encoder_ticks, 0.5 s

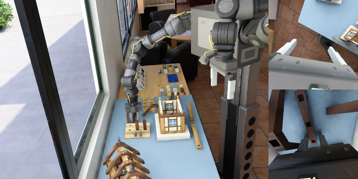R joints 59 39 -114 70 -41 -8 62, 455 -386 18, -1 0 -100, -87 49 1, 34. L joints 143 51 -133 116 -78 29 131, 442 400 540, 0 0 -100, -26 -97 0, 110. Torso joints 925. Base. Camera 1094 1052 978, -38 -82 -42, -89 45 -10
2723,2490,747,2843,1577,1954,2756,34,3675,2626,537,3362,1157,2373,3533,110,925,0,0,2048

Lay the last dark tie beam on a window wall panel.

2722,2490,747,2842,1578,1954,2755,1,3675,2626,537,3362,1157,2373,3533,110,925,0,0,2048
